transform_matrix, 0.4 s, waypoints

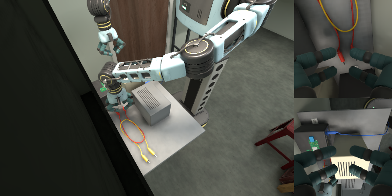R 496 -107 194, -1 14 -99, -100 -5 0, 19, tips 19 -17 109, 19 18 109, -19 17 109, -19 -17 109. L 575 126 66, 0 5 -100, 98 -18 -1, 19, tips 19 17 109, 19 -18 109, -19 -18 109, -19 18 109. Base. Camera 627 531 662, -25 -54 -81, -88 48 -4
right matrix: 0.046 -0.999 -0.010 0.496 -0.989 -0.047 0.138 -0.107 -0.139 0.004 -0.990 0.194; gripper: 0.019; thumb: 0.019 -0.017 0.109; index: 0.019 0.018 0.109; middle: -0.019 0.017 0.109; ring: -0.019 -0.017 0.109
left matrix: 0.177 0.984 0.001 0.575 0.983 -0.177 0.050 0.126 0.050 -0.008 -0.999 0.066; gripper: 0.019; thumb: 0.019 0.017 0.109; index: 0.019 -0.018 0.109; middle: -0.019 -0.018 0.109; ring: -0.019 0.018 0.109
base: 0.000 0.000 0.000

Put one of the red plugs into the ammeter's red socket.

right matrix: 0.046 -0.999 -0.011 0.496 -0.989 -0.047 0.139 -0.107 -0.140 0.004 -0.990 0.194; thumb: 0.019 -0.018 0.109; middle: -0.019 0.018 0.109
left matrix: 0.061 0.998 0.007 0.568 0.997 -0.061 0.051 0.117 0.051 0.004 -0.999 -0.012; thumb: 0.019 0.018 0.109; middle: -0.019 -0.017 0.109
